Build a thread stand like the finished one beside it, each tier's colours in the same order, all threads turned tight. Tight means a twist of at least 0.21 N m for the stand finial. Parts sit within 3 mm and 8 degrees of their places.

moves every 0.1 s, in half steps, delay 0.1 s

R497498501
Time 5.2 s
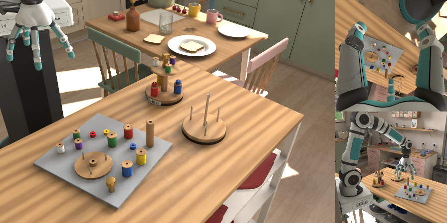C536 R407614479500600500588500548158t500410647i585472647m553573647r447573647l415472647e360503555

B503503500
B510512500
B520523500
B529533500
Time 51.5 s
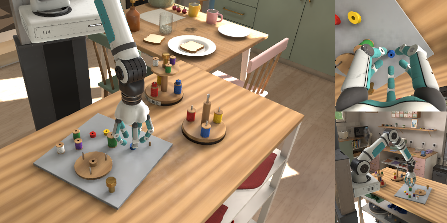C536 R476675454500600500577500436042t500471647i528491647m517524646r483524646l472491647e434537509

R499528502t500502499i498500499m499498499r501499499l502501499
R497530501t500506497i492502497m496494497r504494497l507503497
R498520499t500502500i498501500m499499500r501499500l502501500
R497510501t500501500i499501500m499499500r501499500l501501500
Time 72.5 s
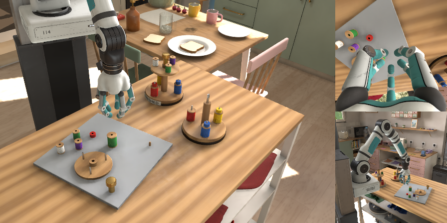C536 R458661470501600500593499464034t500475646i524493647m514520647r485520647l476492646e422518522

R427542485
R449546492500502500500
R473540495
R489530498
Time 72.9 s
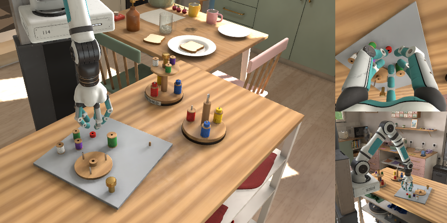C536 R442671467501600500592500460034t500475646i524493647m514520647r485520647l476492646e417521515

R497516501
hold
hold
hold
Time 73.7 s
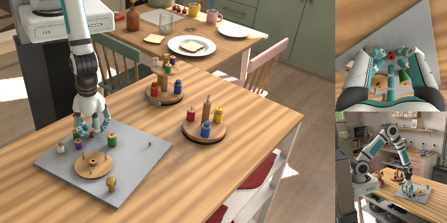C536 R441679467500600500592500460034t500475646i524493647m514520647r485520647l476492646e419526510

R497512501
hold
R499498502
hold
hold
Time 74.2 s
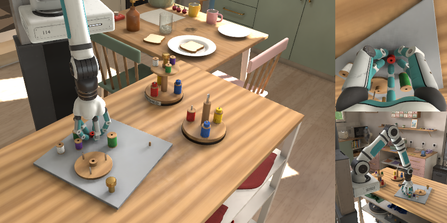C536 R441682467500600500592500460034t500475646i524493647m514520647r485520647l476492646e420528508

hold
Rt500503500i496501500m498497500r503497500l503501500
Rt500504500i495501500m497495500r503496500l504502500
Rt500504500i495501500m497495500r503496500
Rt500504500i495501499m496495499r503495499l504502500
Rt500504500i495502499m496495499r503495499l505501500
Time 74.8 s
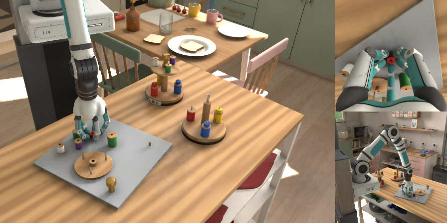C536 R441682467500600500592500460026t500479646i520494647m512516647r487517647l479493646e420528508

Rt500504500i495502500m496495500r503496500l505501500
Rt500504500m497496500r503497500l505501500
Rt500501500i500499500m499499500r501500500l501500500
Rt500504497i495502496m496494495r504495496l506502496
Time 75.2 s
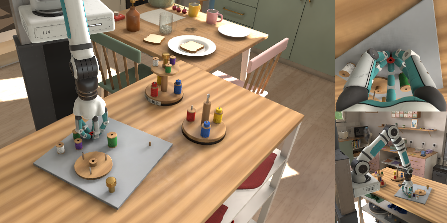C536 R441681467500600500592500460018t500482647i516495647m509513648r490513647l483494647e420528508

Rt500508495i489504493m492490492r507490493l512504493
Rt500511494i486505491m490487490r509487491l516505491
Ri487505492m491488491r508488492
R499488502l514504492
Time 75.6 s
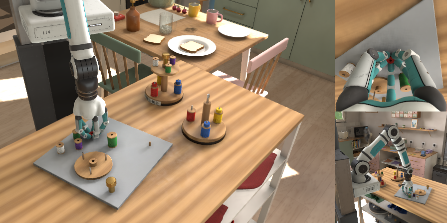C536 R441682467500600500592500460015t500483646i514495645m508512646r491512646l484495646e420528508

R500470500i488504493
R511454505r509489492
R530444512
R555446518500502500500
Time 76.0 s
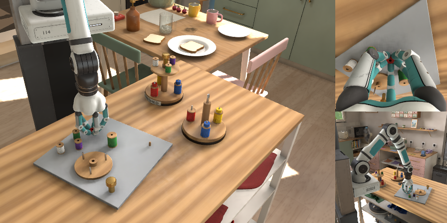C536 R442676467500600500592500460015t500483646i514495645m508511646r490512646l484495646e419525512

R578454522
R593464525500502500500
R598474528500502500500
R598478528500504500500
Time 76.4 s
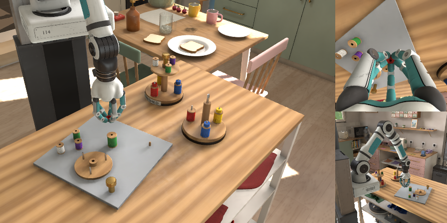C536 R458666472500600500591500459015t500483646i514495645m508511646r491512646l484495646e424520520

R598478528
R598478528501502498500
R597478530501502498500
R597478530501502498500
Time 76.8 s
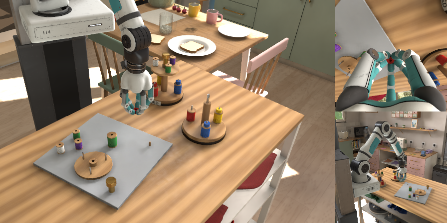C536 R480662478499600500590500457015t500483646i514495645m508511646r491512646l484495646e433522525

R598478528501502498500
R598478528501502498500m492488492l515503491
R596478527501504498500
R592480526
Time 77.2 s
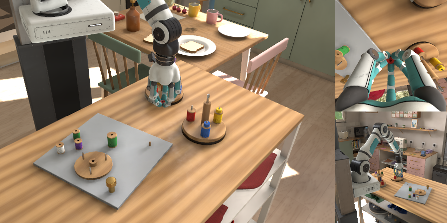C536 R502657484499600500589501455015t500483646i514495645m508511646r491512646l484495646e442526529

R584484524
R569496522498502499500
R552512516
R531524510
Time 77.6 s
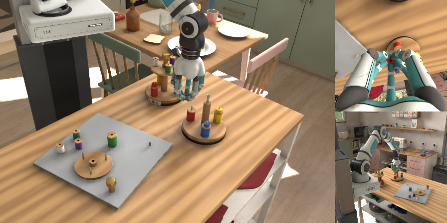C536 R521655489499600500588501453015t500483646i514495645m509511646r491512646l484495646e450532532

R511526505
R499518502
R497506501
hold
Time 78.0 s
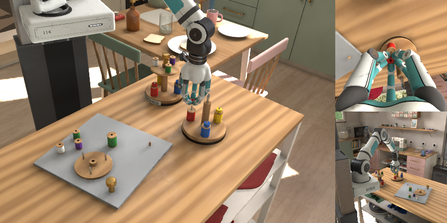C536 R526660490500600500588500453015t500483646i514495645m509511646r491512646l484495646e454537531

hold
R499502502
R499508502
R499512502
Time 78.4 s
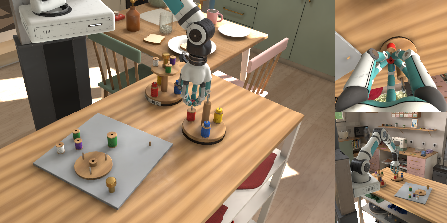C536 R526661490500600500588500453015t500483646i514495645m509511646r491512646l484495646e454537531

R499514502
R497512501i489505494m491489492r508489492l515503492
R497508501
R497504501
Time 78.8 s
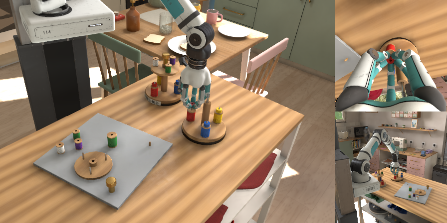C536 R526664490500600500588500453015t500483646i515495645m508511646r491512646l484495646e455539531

hold
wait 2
R497504501
R497510501
R497512501
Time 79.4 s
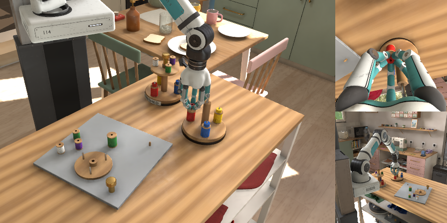C536 R526665490500600500588500453015t500483646i515495646m508511646r491512646l484494646e455540530

R497508501
R497504501
hold
hold
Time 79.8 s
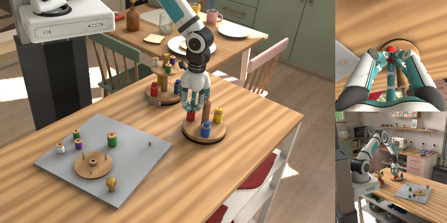C536 R526668490500600500588500453015t500483646i515495646m508511646r491512646l484494646e456541530

Rt500508496i491503495m494491494r506492495l511503494
Rt500503498i497501498m498497498r502497498l504501498
R497498501500502500500t500499500i501500500m500501500r500501500l499500500
hold
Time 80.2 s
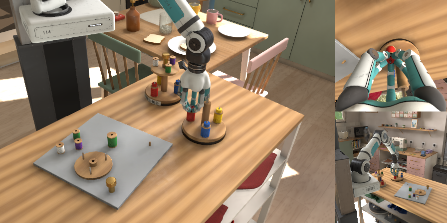C536 R526668490500600500588500453016t500483646i515495646m509512646r490512646l484494646e456541530

Rt500499500i501500500m500501500r500500499
Rt500499500r499500500l499499500
R497496501501498498500t500497500i503499500m502502500r498502500l497499500
R497492501t500493500i507498500m505507500r496506500l494498500
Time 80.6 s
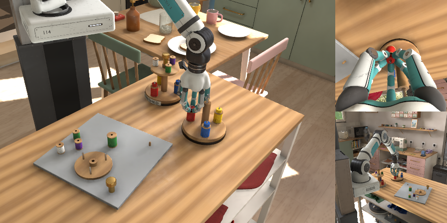C536 R526668490500600500588500453019t500481646i517495646m509513647r489514646l482494646e456541530

R497480501t500495500r496506500
R497466501i505498501
R496454500r499503501
R494448499
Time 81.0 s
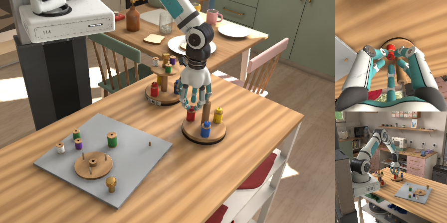C536 R526663490500600500588500453033t500475646i523493646m514520646r485519646l477492646e455539530

R492458495
R489472495
R490488496
hold
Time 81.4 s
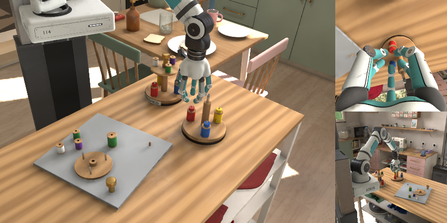C536 R525655489500600500588500453034t500475646i523492647m514520647r486520647l476492646e452534531

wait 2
R497496501t500499500i501500500r499500500
Rt500490503i514496504m506508503r494507503l487496504
Rt500470506i536489507m518525506r482524506l460487506
Rt500453504i567478496m528539503r472539503l437480498
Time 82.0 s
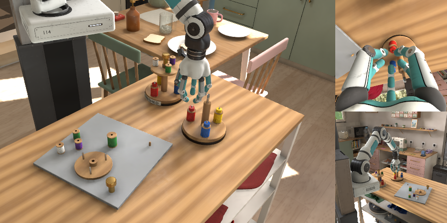C536 R524655489500600500588500453037t500473647i526492647m515521647r484521647l474491647e451534531

Rt500448497i568478485m530541498r468544497l426476480
Rt500464494i554482477m523532494r477532494
Rt500480495
Ri514495490m506508497l488496490
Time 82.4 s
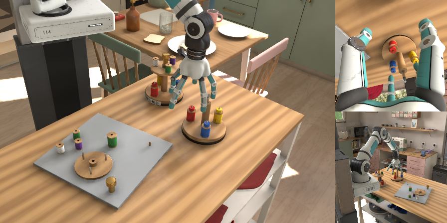C536 R524655489500600500588500453147t500417649i598468641m547565650r452566649l399467639e451534531

Ri507498494
hold
R497496501t500506500m499499500r501499500
R497480501t500511500m497496500r503496500
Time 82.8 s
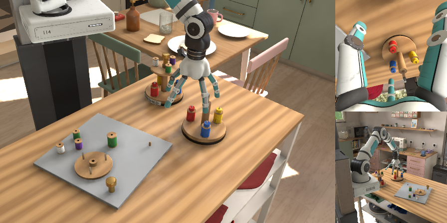C536 R524655489500600500588500453158t500410647i612464630m552572647r448572647l388463629e451534531

R496464500t500512500m495493500r505493500
R489448495500502500500t500510500m494492500r506492500
R481440488500506500500t500507500m494491500r506492500
R467444477500510500500t500505500m494491500r506492500
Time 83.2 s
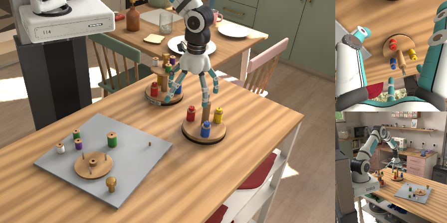C536 R524649489500600500588500453143t500423647i613463629m547565647r453565647l387463629e449531532

R451460465500516500500t500504500m494491500r506491500
R434480452500524500500t500505500m494491500r506491500
R423496445500528500500t500506500m494491500r506491500
R418510442500530500500t500507500m494491500r507491500
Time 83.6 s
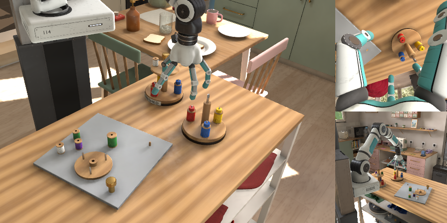C536 R514640481501600500582500442122t500429647i613463629m540555647r460555647l387463629e442525531

R420518443499530502500t500507500m493491500r507491500
R420522443499530502500t500507500m493491500r507491500
R420524443500532500500t500508500m493491500r507491500
R420526443500532500500t500508500m493491500r507491500
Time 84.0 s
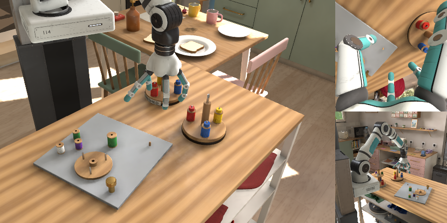C536 R497644468500600500566500425099t500438647i613463629m532544647r468544647l387463629e435523526

R422526444500530500500t500508500m493490500r507490500
R422526444499530502500t500509500m493490500r507490500
R421524442499530502500t500510500m493490500r507490500
R420526443500532500500t500511500m493490500r507490500
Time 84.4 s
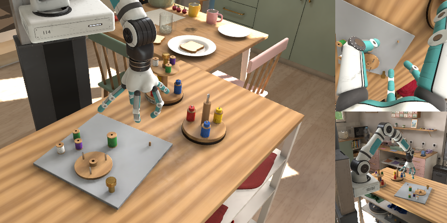C536 R480650456500600500547500412074t500448647i613463629m524533647r476533647l387463629e429524519

R422526444498532499500t500511499m496495499r504495499
R423524443498530499500t500511499m496495499r504495499
R422526444499530502500t500511500m497496500r503496500
R427528447499526502500t500511500m498497500r502497500
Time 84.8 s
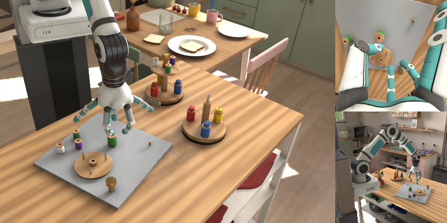C536 R463656443501600500525500403051t500461646i613463629m518525647r482525647l387463629e423528511

R436530455500520500500t500502499i499500501m498497499r502498499l501500501
R453534466500512500500t500505498i496501504m496495498r504494498l503501503
R468540480499506502500t500502500i500500501m500499500r500499500l499500500
R483534489t500502500m500499500r500499500l499500500
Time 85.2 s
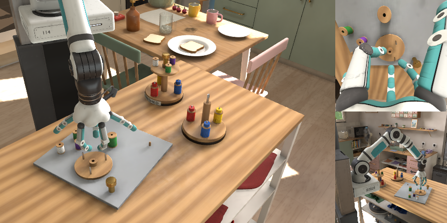C536 R450663433500600501510501400039t500469646i612464630m515521646r485521646l388463630e419533503

R494526499t500505499i499500501m498497499r502497499l503501502
R499512502498500499500t500500501i501500499m501502501r499502501l500500499
R499502502t500501500m499500500r501500500l500500499
Rt500499501m502503501r498503501
